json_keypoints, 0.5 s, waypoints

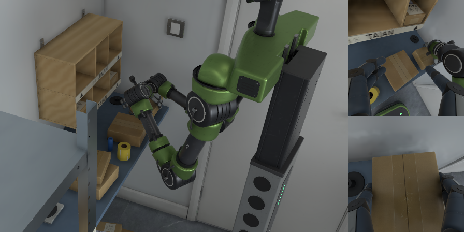R 631 -354 62, 11 -49 -86, -98 -20 -2, 126, tips 0 -76 144, 12 67 146, -12 70 146. L 560 -101 240, 59 -41 -69, -37 -90 22, 83, tips 0 50 145, 12 -50 147, -12 -50 147. Base. Camera -300 1294 1320, 35 -74 -57, -86 -49 11
{"right": {"points": [617.2, -295.5, 166.2, 702.5, -340.0, 63.8, 559.2, -368.6, 61.2], "thumb": [0.0, -75.6, 144.4], "index": [11.5, 67.0, 145.8], "middle": [-11.5, 69.8, 145.8]}, "left": {"points": [488.6, -51.1, 322.5, 540.6, -147.1, 250.7, 579.2, -54.1, 228.4], "thumb": [0.0, 50.2, 145.4], "index": [11.5, -50.0, 146.6], "middle": [-11.5, -50.1, 146.5]}, "base": [0.0, 0.0, 0.000]}

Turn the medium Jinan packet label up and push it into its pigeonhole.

{"right": {"points": [585.9, -307.5, 227.8, 682.9, -312.4, 131.2, 558.3, -339.9, 97.6], "thumb": [0.0, -37.6, 152.6], "index": [11.5, 29.0, 146.8], "middle": [-11.5, 44.8, 151.1]}, "left": {"points": [462.1, -61.9, 358.9, 507.8, -171.6, 304.3, 542.1, -85.4, 258.2], "thumb": [0.0, 50.4, 145.4], "index": [11.5, -50.1, 146.7], "middle": [-11.5, -50.3, 146.6]}, "base": [0.1, 0.0, 0.000]}
